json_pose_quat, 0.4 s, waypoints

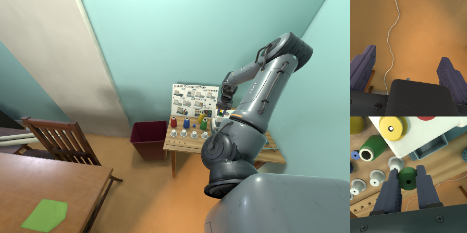R -120 -725 226, 0 0 -100, -91 41 0, 25. L 463 -7 9, 0 0 -100, 0 -100 0, 94. Base. Head -86 44. Camera 166 -82 800, 5 -72 -69, -100 -7 0
{"right": {"position": [-0.120, -0.725, 0.226], "rotation": [0.000, 0.543, -0.840, 0.000], "gripper": 0.025}, "left": {"position": [0.463, -0.007, 0.009], "rotation": [0.000, 1.000, 0.000, 0.000], "gripper": 0.094}, "base": [0.000, 0.000, 0.000], "head": [-1.501, 0.765]}

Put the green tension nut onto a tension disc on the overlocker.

{"right": {"position": [-0.207, -0.765, 0.238], "rotation": [-0.001, 0.599, -0.801, 0.002], "gripper": 0.000}}
